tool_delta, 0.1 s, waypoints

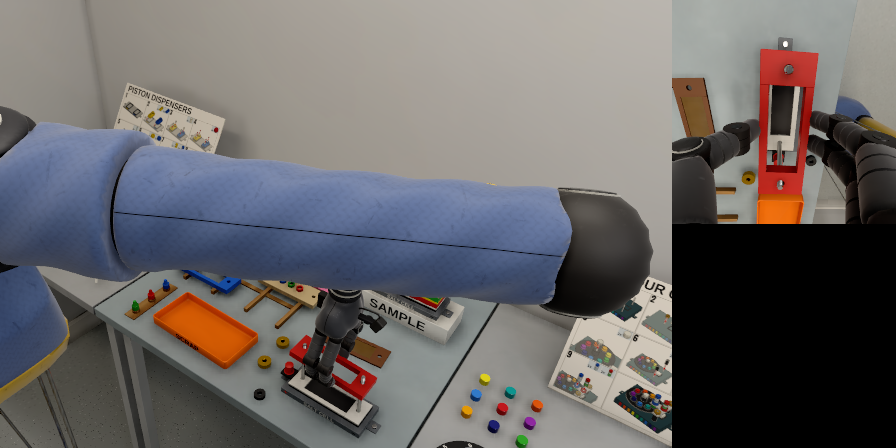R 56 831 741, -4 100 -3, -54 -4 -84, 50, tips 0 -37 176, 15 36 178, -15 36 178. Base. Camera 948, 4 56 83, 100 -7 0

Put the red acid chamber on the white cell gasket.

R500500496500505500485t500519494i500484496m500485496
